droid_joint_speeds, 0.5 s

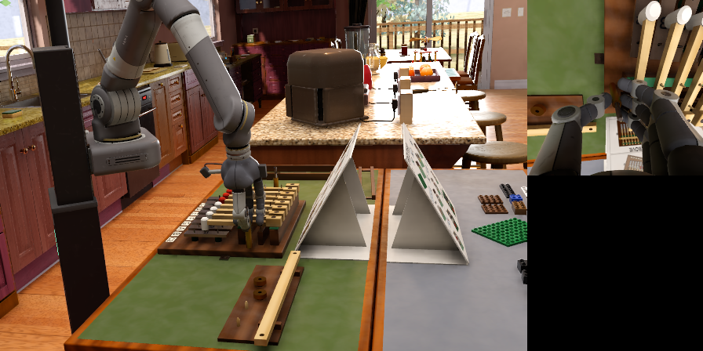R joints 64 32 1 115 -1 42 -139, 299 -412 98, 8 9 -99, 55 83 12, 12, tips 0 -17 175, 30 12 177, 0 18 178, -30 14 177. Torso joints 788. Base. Camera -164 -1785 627, 34 90 -27, 93 -37 -6

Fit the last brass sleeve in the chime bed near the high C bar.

[0.00, 0.01, 0.00, 0.00, 0.00, -0.01, 0.00, 0.88, 0.000, -0.014, 0.002, 0.000, 0.005, 0.000, 0.000, 0.017, 0.004, 0.000, 0.005, 0.000, 0.000, 0.000, 0.000, 0.000]
